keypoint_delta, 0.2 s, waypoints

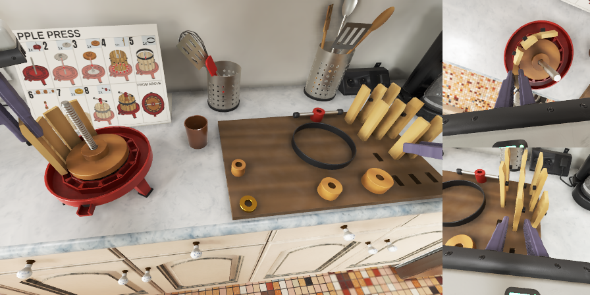R 493 373 355, -9 61 79, 99 1 11, 34. L -350 250 278, -1 100 0, 81 1 59, 11. Base. Head 1 46. Camera 456, 0 73 69, 100 0 0

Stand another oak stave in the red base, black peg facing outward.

R497520531534499503466499495 L498528501494500493511500506 B500500500 E496495
